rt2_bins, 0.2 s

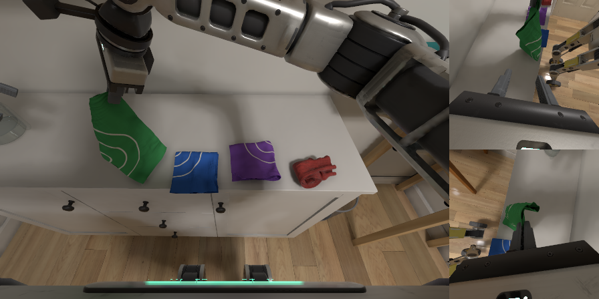R 406 214 1056, 6 54 -84, 88 37 30, 3. L 389 424 1053, 14 -68 -72, -99 -6 -13, 51. Base. Head 0 54. Camera 113 0 1285, 58 0 -81, 0 -100 0

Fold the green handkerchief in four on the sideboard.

0 130 119 138 117 120 151 248 131 118 135 124 133 128 137 128 128 128 128 128
